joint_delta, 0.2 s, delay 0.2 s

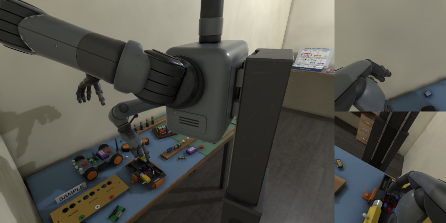R joints 42 24 -63 97 84 -97 -84, 357 6 81, -3 -12 -99, -94 34 -1, 51, tips 17 0 124, 28 91 125, 6 44 75, -13 40 66. L joints 107 52 -99 96 -105 59 -106, 588 28 327, 0 0 -100, -100 0 0, 96, tips 17 13 122, 29 -106 123, 6 -107 125, -18 -107 121. Torso joints 786. Base. Camera -131 533 632, 48 -77 -42, -86 -51 -4

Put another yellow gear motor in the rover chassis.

R503497500494498501509499t500501500i501501499m500500500r500500501
